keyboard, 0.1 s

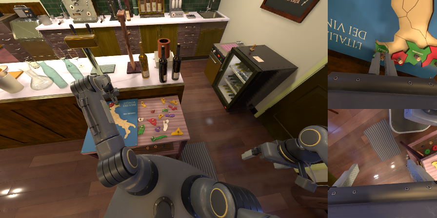R 391 479 89, 0 100 0, -96 0 28, 110. L -408 708 595, 0 100 0, -92 0 -40, 10. Base. Camera 766, 0 81 59, 100 0 0

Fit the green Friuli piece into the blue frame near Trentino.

L> f4 s1 x4
